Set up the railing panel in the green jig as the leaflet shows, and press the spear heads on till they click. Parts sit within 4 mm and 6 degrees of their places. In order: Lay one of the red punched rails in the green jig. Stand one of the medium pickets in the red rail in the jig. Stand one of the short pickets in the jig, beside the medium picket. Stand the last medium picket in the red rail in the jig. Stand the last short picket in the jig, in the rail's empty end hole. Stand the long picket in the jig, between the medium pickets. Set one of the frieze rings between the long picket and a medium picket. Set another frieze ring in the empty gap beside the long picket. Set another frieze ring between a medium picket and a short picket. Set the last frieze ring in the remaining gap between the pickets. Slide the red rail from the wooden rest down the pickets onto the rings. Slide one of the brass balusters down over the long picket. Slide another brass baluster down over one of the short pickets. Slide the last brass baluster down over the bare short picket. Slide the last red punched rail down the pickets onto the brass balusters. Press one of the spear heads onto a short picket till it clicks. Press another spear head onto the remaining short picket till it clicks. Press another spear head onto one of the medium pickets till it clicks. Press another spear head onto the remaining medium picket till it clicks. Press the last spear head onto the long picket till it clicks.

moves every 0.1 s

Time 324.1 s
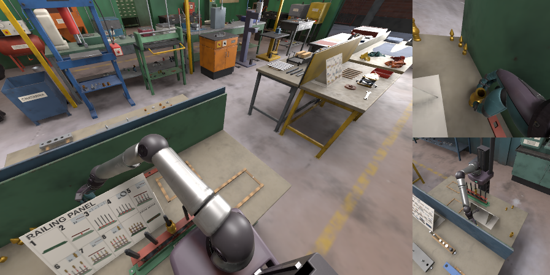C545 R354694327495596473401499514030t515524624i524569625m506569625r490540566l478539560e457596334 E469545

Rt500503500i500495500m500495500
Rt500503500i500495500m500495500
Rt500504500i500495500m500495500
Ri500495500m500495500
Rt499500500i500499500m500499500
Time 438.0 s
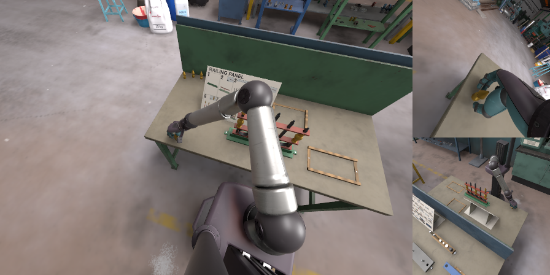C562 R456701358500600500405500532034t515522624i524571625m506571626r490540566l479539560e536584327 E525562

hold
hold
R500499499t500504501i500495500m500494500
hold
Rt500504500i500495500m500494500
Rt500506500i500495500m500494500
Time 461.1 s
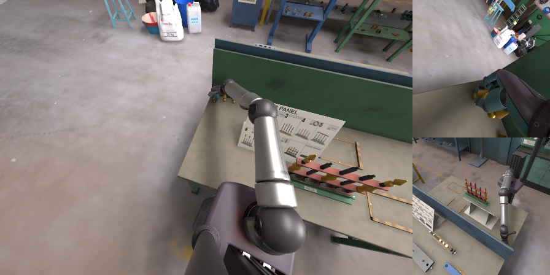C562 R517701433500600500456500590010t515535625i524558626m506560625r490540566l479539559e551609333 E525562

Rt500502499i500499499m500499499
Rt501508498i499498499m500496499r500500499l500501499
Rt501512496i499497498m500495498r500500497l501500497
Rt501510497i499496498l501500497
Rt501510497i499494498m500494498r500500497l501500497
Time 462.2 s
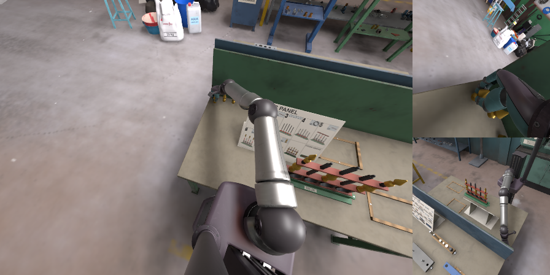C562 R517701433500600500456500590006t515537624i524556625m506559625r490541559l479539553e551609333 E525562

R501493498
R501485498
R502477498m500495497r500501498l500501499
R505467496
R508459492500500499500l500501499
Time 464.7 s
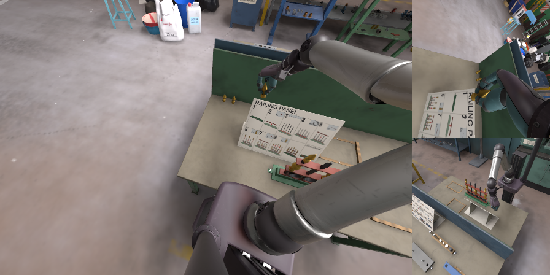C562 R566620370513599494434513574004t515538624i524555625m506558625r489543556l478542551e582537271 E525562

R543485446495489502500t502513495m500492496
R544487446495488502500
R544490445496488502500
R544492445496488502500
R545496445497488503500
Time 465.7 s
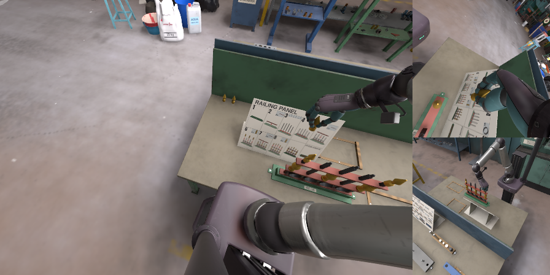C562 R601616326509599492413511548004t515538623i524555625m506558624r489543556l478542551e587535244 E525562

R543511443508489507500
R540513445510490507500
R535516451511491507500
R529519459510493506500
R522520469509495505500
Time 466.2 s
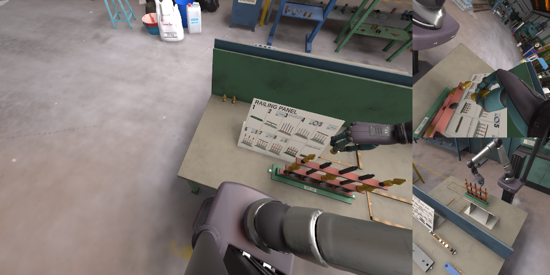C562 R619622303498600508406495534004t516538623i524555625m506558624r489543556l478542551e594541231 E525562

R515520477507496504500
R509518486
R504515493
R501511497
R499507499
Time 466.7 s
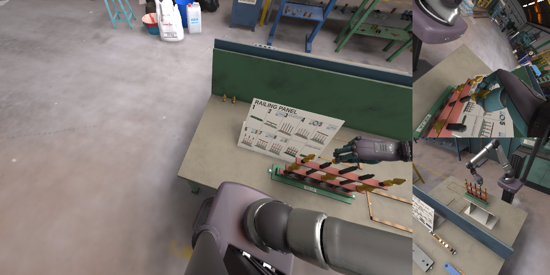C562 R623630297494599514405490531004t516538623i524555625m506558624r489543556l478542551e600546226 E525562

hold
Rt501512496
hold
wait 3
R498500500
R497500500
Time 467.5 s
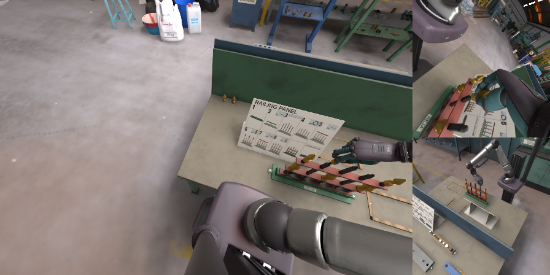C562 R623631297494599513405490531004t515538624i524555625m506558624r489543556l478542551e600546226 E525562

hold
R498499500
R499499500
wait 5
R499500500
R499502500500500501500
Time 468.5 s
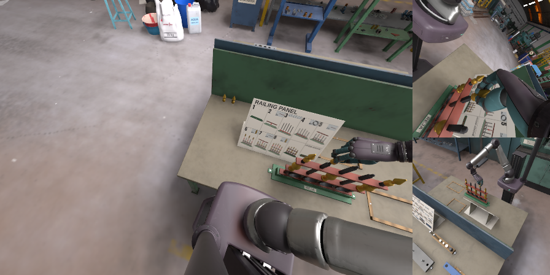C562 R623631297494599513405490531004t515538624i524555625m506558624r489543556l478542551e600546226 E525562

R499504500499500501500
R499506500
R499507500
R498508499
R499508499
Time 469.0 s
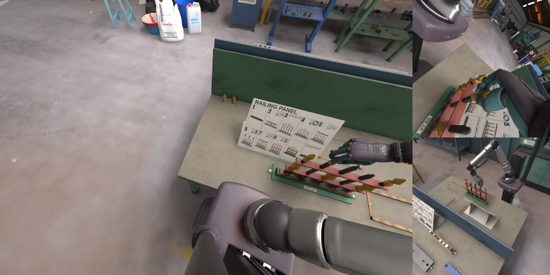C562 R623634297493599513405489531004t515538624i524555625m506557624r489543556l478542551e602547227 E525562

R499508499
R499508499
R499509499
R500509499
R500507499
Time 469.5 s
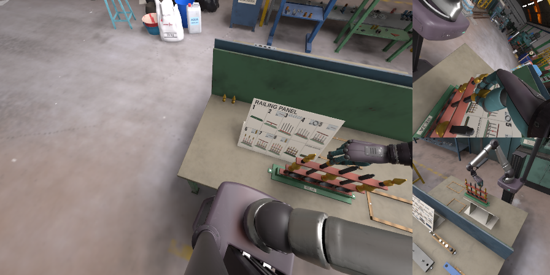C562 R623636297493599513405489531004t515537624i524555625m506557624r489543556l478542551e603548227 E525562

hold
hold
R500499500500500500500
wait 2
R499500500
R499500500
Rt500509497i498495498m500495497
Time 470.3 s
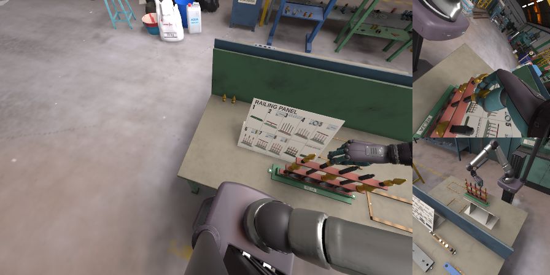C562 R623636297493599513405489531004t515537624i524555625m506558624r489543556l478542551e603548227 E525562

Rt500503499i499498499m500498499
Rt500499500i500501500m500501500
Rt500496500i501503500m500503500
Rt500494500i500507500m500505500
Rt500485500i501516500m500514500r500499502l500499501
Rt500488501i500513501m500512501r500498506l501498505
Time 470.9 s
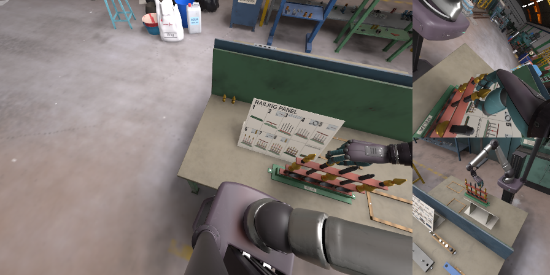C562 R623636297493599513405489531027t515527624i525568625m506568624r490542557l478541551e603548227 E525562

Rm501506501r500499505l501499504
Ri499501500r501498504l501499506
Rr501498504
Rl500499504
Rr500500502l500500502
Rr500500502
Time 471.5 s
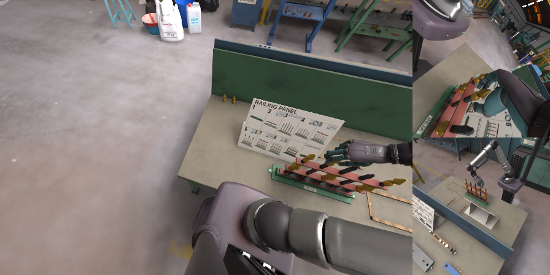C562 R623636297493599513405489531034t515522625i524571625m507571625r491539565l478539559e603548227 E525562

Rr500501501
Rr500501501
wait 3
R499497499
R499489499
R499478500499501500500
R497467503498503499500
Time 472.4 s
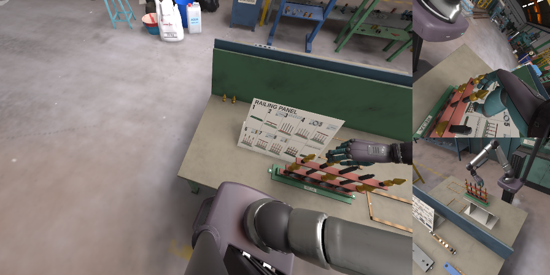C562 R623633297493599513406489531034t515522625i524571625m507571625r491540566l478539560e601547227 E525562

R492462509498506499500
R486464518497511499500
R479472528497517500500
R471486538498524502500
R465501545499529503500
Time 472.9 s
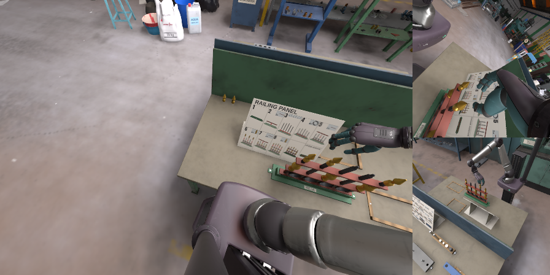C562 R617620306495599510413491548034t515522625i524571625m507571625r491540566l478539560e591539230 E525562

R463516547501531505500
R462527547503531506500
R464534545505529507500
R466537541506526506500
R471536535505521504500
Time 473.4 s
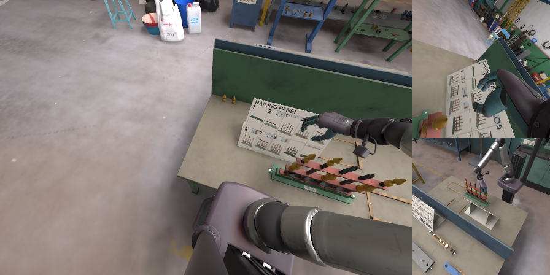C562 R602631326492598515442483580034t515522625i524571625m507571625r491540566l478539560e588536234 E525562

R477531528504516502500
R484523520503511501500
R489516513502507501500
hold
hold
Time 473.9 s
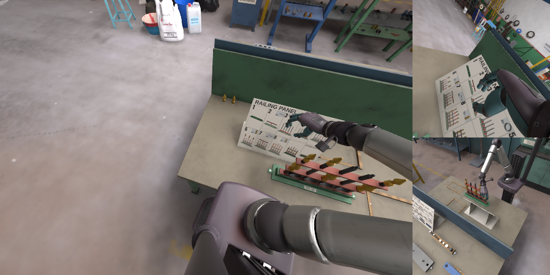C562 R595640335492598520457478588034t515522625i524571625m507571625r491540566l478539560e595540237 E525562

hold
hold
B502500500
B511501500
R500500500 B524503500
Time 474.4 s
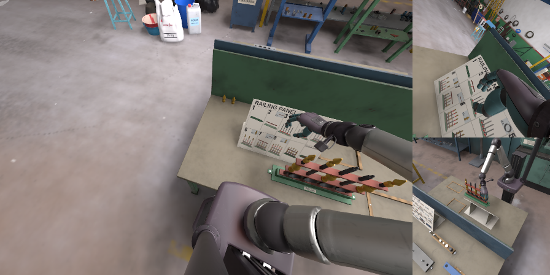C561 R595640336492598521457478588034t515522625i524571625m507571625r491540566l478539560e595540237 E525562

B533504500
R501502504500500500500 B531504500
R500500501 B518502500
hold
hold
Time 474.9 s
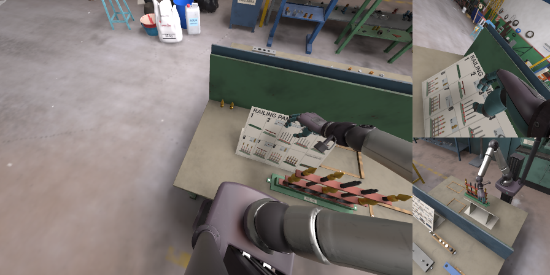C562 R594640335492598521457478587034t515522625i524571625m507571625r491540566l478539560e595540236 E525562

hold
hold
hold
hold
hold
R500497502501500499500
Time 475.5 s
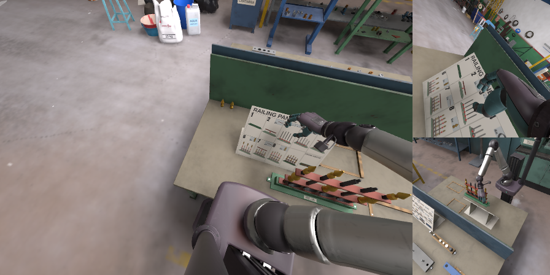C562 R595640335492598521457478587034t515522625i524571625m507571625r491540566l478539560e595541236 E525562

R500494506502501498500
R499488513503502497500
R497483520504504496500
R492478530505508497500
R488476538506512498500
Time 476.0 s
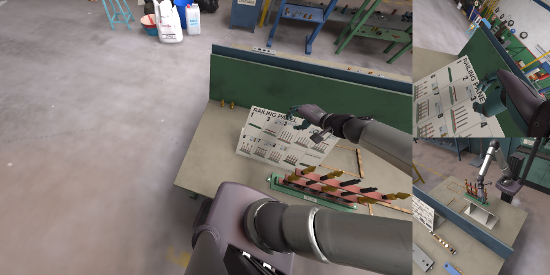C562 R594635342497597525460476588034t515522625i524571625m507571625r491540566l478539560e593539238 E525562

R481476546506516501500
R475480550505521504500
R468486552504525508500
R463494552502529512500
R459501550500532514500e505507549
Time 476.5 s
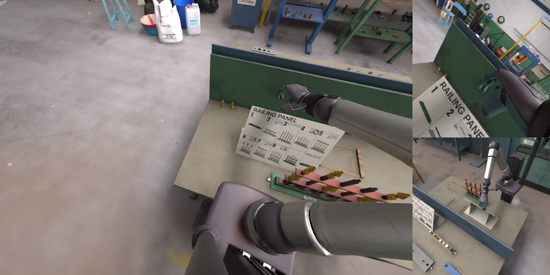C562 R582628366498595531496469595034t515522625i524571625m507571625r491540566l478539560e592538249 E525562

R457508549498534515500e504510558
R457514546496535514500e503516566
R457518545495536513500
R458522544495537511500
R458526544494538509500
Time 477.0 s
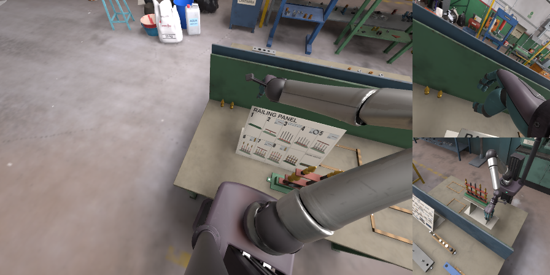C562 R566634384494596528544477587034t515522625i524571625m507571625r491540566l478539560e592544276 E525562

R459530544494537506500
R460534544495536504500
R462538543496534502500
R463542541497533501500
R465546538498529500500
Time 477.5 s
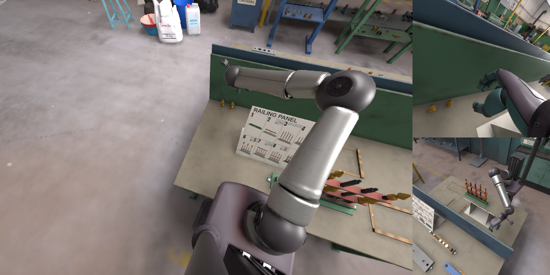C562 R548650405501598522586488550034t515522625i524571625m507571625r491540566l478539560e577563311 E525562

R466549535500526499500
R468551532502522499500
R469553529503519499500
R472552526504515500500
R474549522504512500500
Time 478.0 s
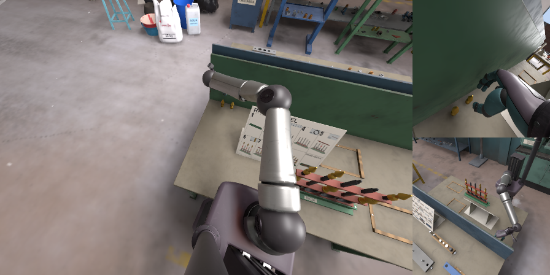C562 R536670417508597522596487524034t515522625i524571625m507571625r491540566l478539560e553590329 E525562

R479542517504509500500
R483534513504507501500
R489523509
R494515505503502500500
R497507502502501500500
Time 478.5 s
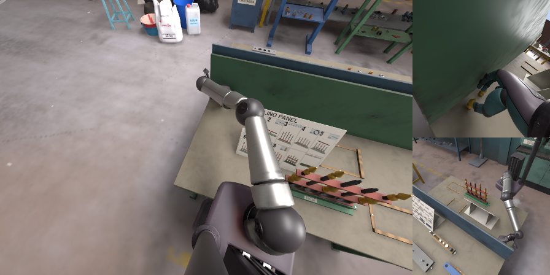C562 R530685423510596525598486513034t515522625i524571625m507571625r491540566l478539560e540608332 E525562

hold
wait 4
R501499498
R502498498
hold
hold
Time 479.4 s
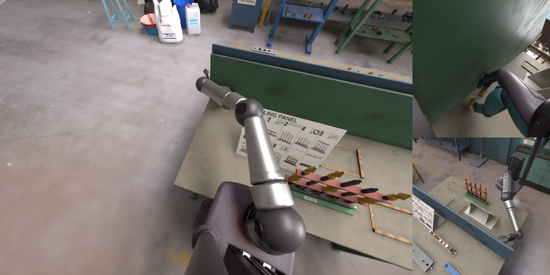C562 R529685424510596526598486513034t515522625i524571625m507571625r491540566l478539560e539608332 E525562

hold
R500499498
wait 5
R501505498t500504500i500499500m500498500
R500512498t501509498i500497499m500496499r499500498l500500499
R500523499t500504500i500499500m500498500r499500500l501500500
R500529499t500498500m500501500r500500501
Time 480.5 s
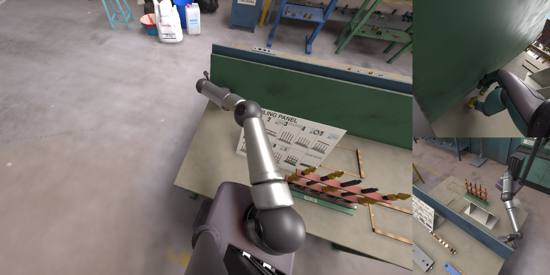C562 R529689423510596526598486513026t516528624i524569625m507568625r490540565l479539559e538611332 E525562

R501530499l500500501
R501527498
R500521498
R500514498
R501507499
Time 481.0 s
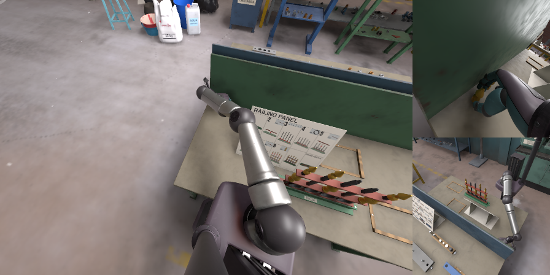C562 R529700423510596526598486513031t515524624i524570625m507570625r490540566l478539560e535620332 E525562

hold
hold
hold
Rt500505500i500496500m500495500
hold
Ri500495500m500495500
